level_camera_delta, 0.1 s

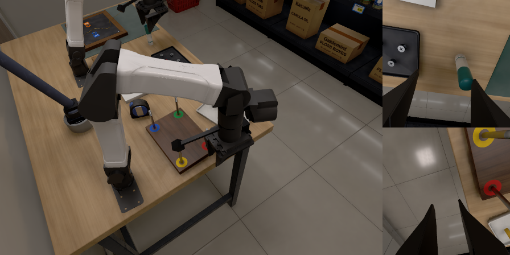R 27 575 329, 3 100 3, -46 -1 89, 34. L -235 558 1002, 3 100 1, -51 0 86, 75. Camera 1474, -5 79 61, 100 6 0

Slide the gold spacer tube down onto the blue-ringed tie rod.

R519504540501500499500
